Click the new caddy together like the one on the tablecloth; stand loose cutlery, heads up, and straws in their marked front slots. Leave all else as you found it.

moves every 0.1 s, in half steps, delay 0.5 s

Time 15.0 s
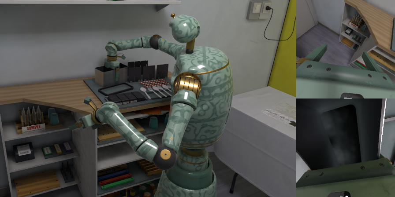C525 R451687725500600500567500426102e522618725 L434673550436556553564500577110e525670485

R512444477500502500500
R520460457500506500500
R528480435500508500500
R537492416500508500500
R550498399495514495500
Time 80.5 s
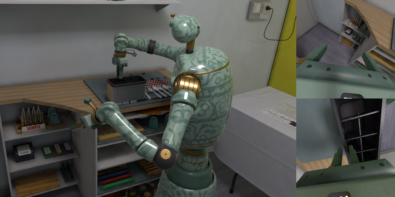C525 R468660665500600500546500411022e514625719 L434672550436556553564500577110e525669484

R525514483
R511508492
R504504497
R502508500
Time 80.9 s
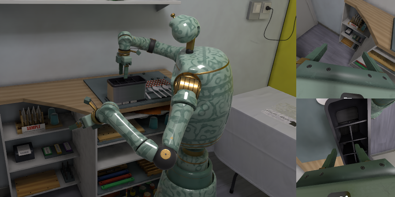C525 R477658660500600500547500412066e514623718 L434673550436556553564500577110e525669484

R502514500
R500518500
R500522500
R500530502
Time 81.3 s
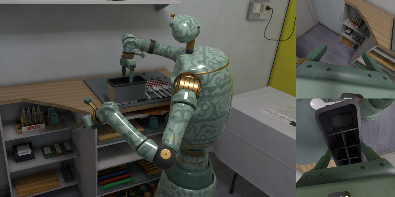C525 R480660657500600500547500412091e514624718 L434673550436556553564500577110e525669484

R500536502
R500536500
hold
hold
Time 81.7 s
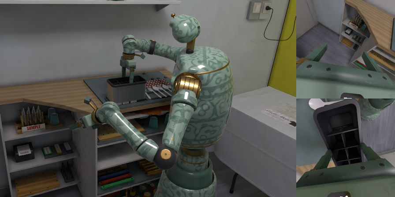C525 R480661657500600499547500412091e514625719 L434672550436556553564500577110e525669484

R500518500
R500500500
R500482500
R500468500
R502474500
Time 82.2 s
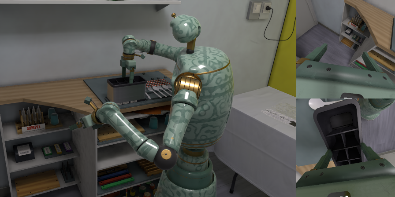C525 R480661657500600499547500412091e514626719 L434672550436556553564500577110e525669484

hold
hold
hold
B499500500
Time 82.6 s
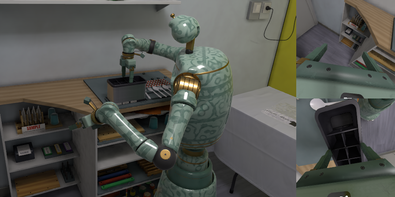C525 R480658657500600500547500412091e513623718 L434672550436556553564500577110e525669484

B491497500
B478492500
B464487500
B454484500
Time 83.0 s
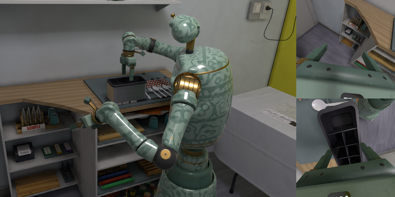C525 R480657657500600500547500412091e514622718 L434672550436556553564500577110e525669484

B450483500
B453484500
B463487500
B476492500
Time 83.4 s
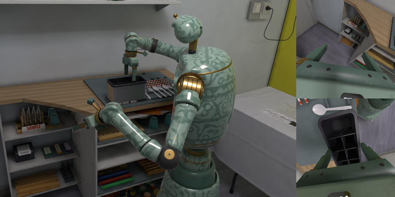C525 R489657659500600500547500412091e523622720 L442673551436556553564500577110e535669486

B490497500
hold
hold
hold
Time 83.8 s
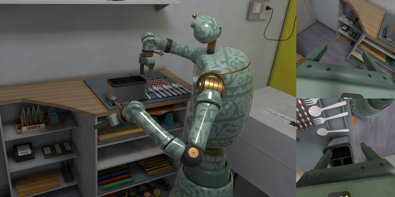C525 R511657663500600500547500412091e544622723 L464672555436556553564500577110e555669489

hold
hold
hold
R506498501498494502460
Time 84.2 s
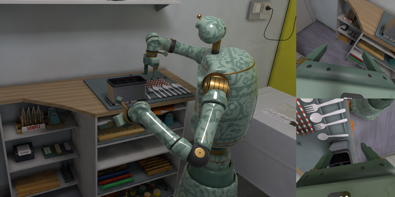C525 R513657663500600500547500412091e546622724 L466673555436556553564500577110e558669490

R514496499494488503460
R522494500491482506460
R527494501487474509466
R529496503485470509500
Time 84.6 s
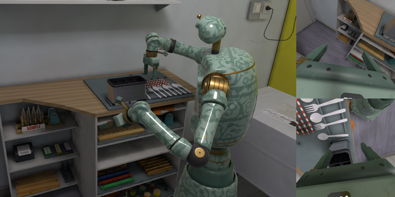C525 R513657663500600500547500412091e546622724 L466673555436556553564500577110e558669490

R525498503485470509500
R514506508485470509500
R504514511485468509500
R499520516485468509500
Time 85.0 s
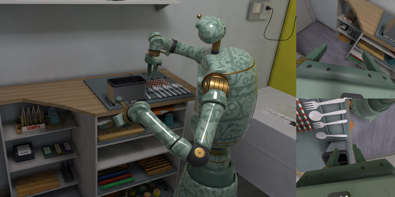C525 R516656663496600495557498418029e549623726 L466672555436556553564500577110e558669490

R495524517485468509500
R493526518485468509500
R493526518485470509500
R493526518485470509500
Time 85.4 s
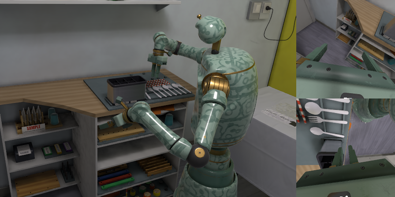C525 R520657664492598480577494436019e559629734 L466672555436556553564500577110e558669490

R493524518485468509500
R496524519486468511500
R496524519486470511500
R496524519485470509500
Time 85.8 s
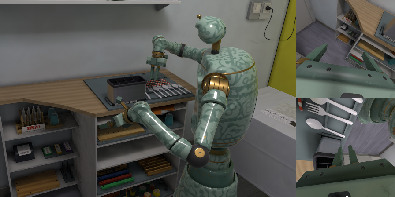C525 R519662668491595469589493455019e566632737 L466672555436556553564500577110e558669490

R495524517485468509500
R495524517486468511500
R496524519486468511500
R496524519485468509500
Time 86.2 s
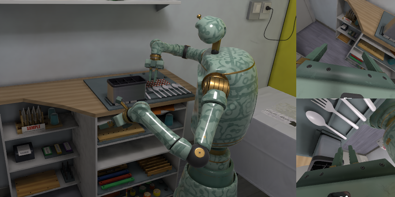C525 R518668672494590457597496478019e574635740 L466672555436556553564500577110e558669490

R496524519485470509500
R497524517487470509500
R497520517487472509500
R498516513491480506500
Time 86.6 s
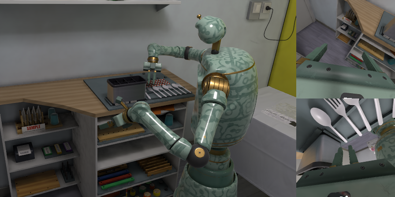C525 R516674676500583444600503505019e579638741 L466672555436556553564500577110e558669490

R500510508495488505500
R501504504496494503500
hold
hold
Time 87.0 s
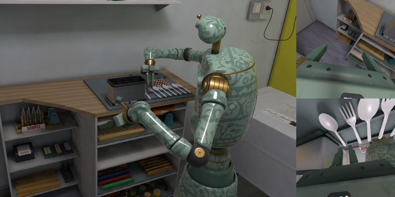C525 R515679680508577436596511526019e578640741 L466672555436556553564500577110e558669490

hold
hold
R488506492503498495500
R479516486504498489500
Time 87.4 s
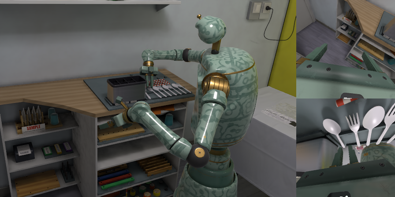C525 R515681682510575434594514531019e578641740 L466672555436556553564500577110e558669490

R479526486504500489500
R486532490503500493500
R493534495501500496500
R498530498
R500518500
hold
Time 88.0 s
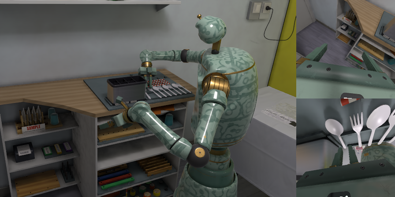C525 R512683680515575436594509532019e572643738 L466673555436556553564500577110e558669490

hold
R502498500500500502488
hold
hold
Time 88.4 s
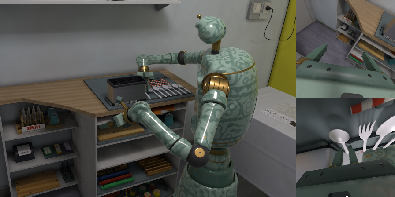C525 R511690679517575437594505532019e570645736 L466673555436556553564500577110e558669490

R500500500
R500496500
R500482502
R499462506
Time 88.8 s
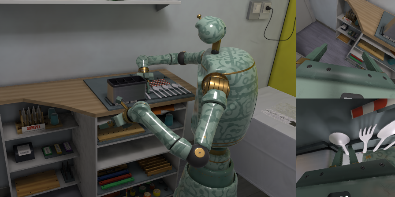C525 R511690679517576437594506532008e570645736 L466673555436556553564500577110e558669490

R500442508504500501500
R499432506506500501500
R500440500513498504500
R503452495522496508500
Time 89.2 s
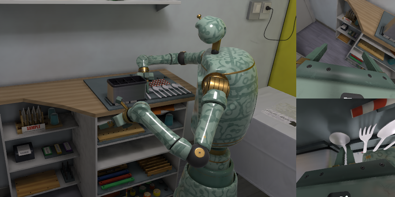C525 R511689679517576437594506532008e570645736 L466673555436556553564500577110e558669490

R504456491528496509500
R504452491531496510500
R506448489533496512500
R506448489533496514500
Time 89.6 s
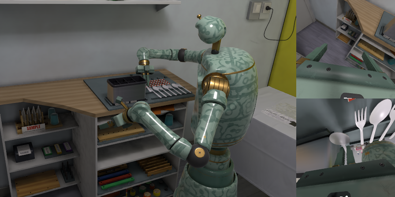C525 R510676680516579441594506533008e569639737 L466672555436556553564500577110e558669490

R504448489533496512500
R504446491535496512500
R504446491535496512500
R504446491533496512500
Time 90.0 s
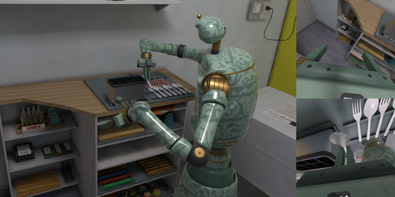C525 R511665678510592462593506537008e565631737 L466673555436556553564500577110e558669490

R504446491533496512500
R504446489535496512500
R502446487533496512500
R493450485531496510500
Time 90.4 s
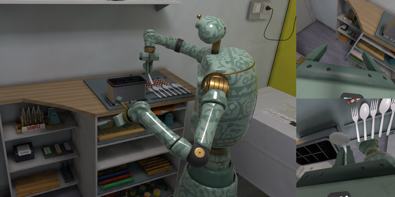C525 R512654676501599487591504542008e559620734 L466673555436556553564500577110e558669490

R477462478529496511500e472432450
R459474469527498511500e466440439
R437484459525500512500e459444424
R419492450523500512500e452456411
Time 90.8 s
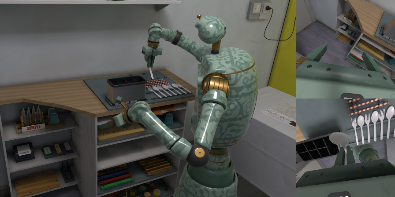C525 R512642674492599512589502545008e553606727 L466673555436556553564500577110e558669490

R412492446523500514500
R412494444523498514500
R412494444523498514500e465478393
R412494444521500514500
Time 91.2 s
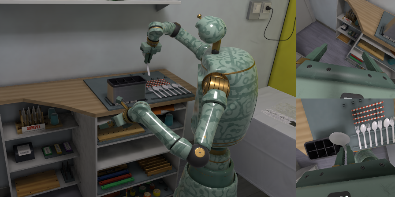C525 R503636667484593532588499547008e545592714 L466673555436556553564500577110e558669490

R416494447521500512500
R423496452519498513500
R442496462514498510500
R463498475509498506500
